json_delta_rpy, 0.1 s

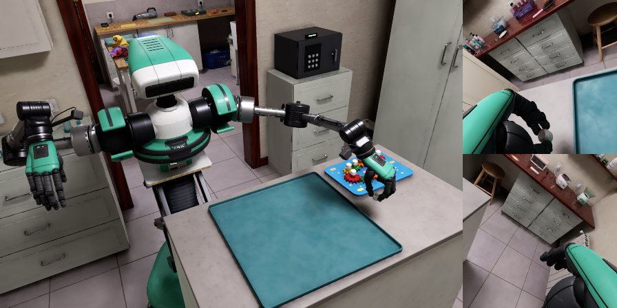R 359 -381 1148, 0 0 -100, 100 -8 0, 96, tips 15 -12 123, 21 106 124, 4 106 125, -13 107 122, -28 104 102. L 625 493 969, 1 0 -100, -88 -47 -1, 13, tips 15 -31 124, 24 -59 126, 6 -60 126, -10 -41 58, -22 -41 52. Base. Camera 1209 -225 1665, -79 32 -52, 41 91 -7

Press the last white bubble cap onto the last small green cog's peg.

{"left": {"position": {"x": -14.3, "y": 23.7, "z": 0.0}, "rotation": {"roll": 0.0, "pitch": -0.1, "yaw": 1.1}, "grip": 0.00}}
